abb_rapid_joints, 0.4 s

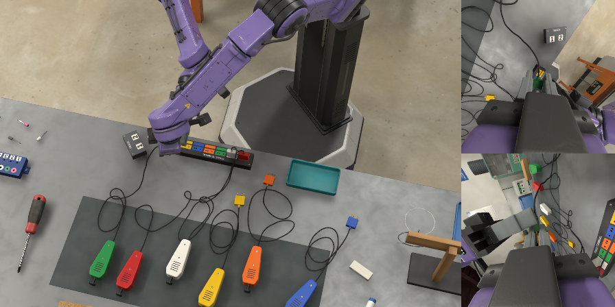R joints 60 -8 101 73 -2 44 -47, 554 285 141, 64 69 -34, -27 -22 -94, 9. L joints 131 14 1 73 30 -74 -16, 589 277 143, -4 -33 -94, -36 -88 32, 24. Torso joints 769. Camera 908 1184 1755, -24 -43 -87, -86 51 -2
T_ROB_R: MoveAbsJ [60.3,-7.8,101.4,73.0,-2.1,43.8,-46.6], vmax, fine, tool0;
T_ROB_R: g_MoveTo 8.8;
T_ROB_L: MoveAbsJ [130.9,14.3,0.7,73.2,30.2,-74.2,-15.6], vmax, fine, tool0;
T_ROB_L: g_MoveTo 23.8;
Set_torso [769.3];

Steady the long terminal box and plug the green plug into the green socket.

T_ROB_R: MoveAbsJ [60.3,-7.8,101.5,73.0,-2.3,43.7,-46.5], vmax, fine, tool0;
T_ROB_R: g_MoveTo 0.3;
T_ROB_L: MoveAbsJ [130.7,14.3,0.7,73.1,30.2,-74.2,-15.6], vmax, fine, tool0;
T_ROB_L: g_MoveTo 34.8;
